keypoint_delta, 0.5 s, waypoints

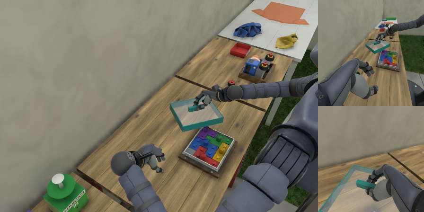R 217 909 995, -56 81 -16, -29 -1 96, 10, tips 15 34 124, 23 59 125, 6 60 125, -11 42 56, -22 42 51. L 21 790 551, 54 84 2, 3 0 -100, 34, tips 15 -22 124, 24 -71 125, 6 -71 125, -10 -41 65, -21 -39 60. Base. Camera 1054, 1 67 74, 100 -2 0

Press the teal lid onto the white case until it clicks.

R527504390549501449536501416t504522492i499488496m499490495r500500500l501499501 L500500500500500495500500504t500501500i500499500m500500500r500500499l500500500
